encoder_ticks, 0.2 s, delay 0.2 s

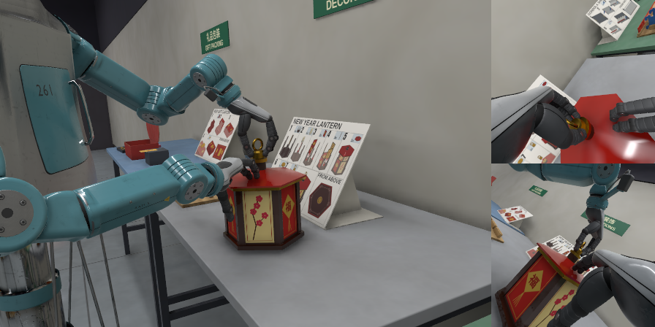R joints 20 11 -45 89 53 -21 -31, 455 86 148, 33 54 -78, 47 62 63, 96, tips 15 -12 123, 21 101 125, 4 106 125. L joints 47 35 -50 109 26 -88 55, 505 179 227, 0 0 -100, -100 -6 0, 20, tips 17 -29 124, 22 -63 125, 4 -64 125. Torso joints 458. Base. Camera 451 -769 385, 2 98 -19, 100 -4 -7
2280,2175,1532,3059,2651,1805,1700,96,15,-12,123,21,101,125,4,106,125,2580,2445,1479,3292,2348,1042,2668,20,17,-29,124,22,-63,125,4,-64,125,458,0,0,2048

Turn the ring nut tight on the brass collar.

2280,2172,1533,3052,2641,1794,1703,86,15,-12,123,21,91,128,4,106,125,2627,2540,1478,3173,2784,1307,2006,4,16,-39,122,21,-55,123,5,-60,123,458,0,0,2048
